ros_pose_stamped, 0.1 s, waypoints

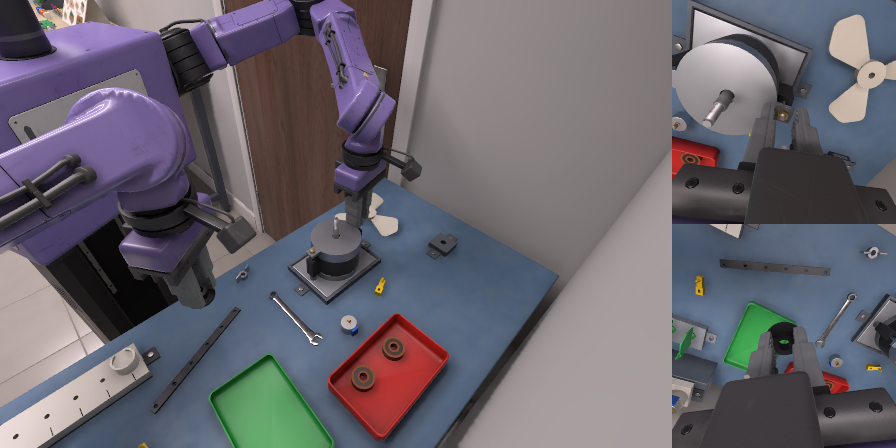R 384 -121 187, -1 0 -100, -22 98 1, 20. L 484 186 105, 0 0 -100, 21 98 0, 20. Base. Camera 646 -289 544, -29 67 -68, 91 41 1
right_pose: {position: {x: 0.3837, y: -0.1205, z: 0.1874}, orientation: {x: 0.110, y: -0.994, z: -0.003, w: 0.003}}
right_gripper: {position: 0.0203}
left_pose: {position: {x: 0.4845, y: 0.1862, z: 0.1049}, orientation: {x: -0.107, y: -0.994, z: 0.001, w: 0.001}}
left_gripper: {position: 0.0198}
base: {forward: 0.0000, left: 0.0000, turn_left: 0.000}

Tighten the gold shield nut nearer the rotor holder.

right_pose: {position: {x: 0.3845, y: -0.1202, z: 0.1866}, orientation: {x: 0.114, y: -0.993, z: -0.004, w: 0.000}}
right_gripper: {position: 0.0000}
left_pose: {position: {x: 0.4845, y: 0.1862, z: 0.1029}, orientation: {x: 0.401, y: -0.916, z: 0.001, w: 0.001}}
base: {forward: -0.0001, left: 0.0000, turn_left: 0.000}
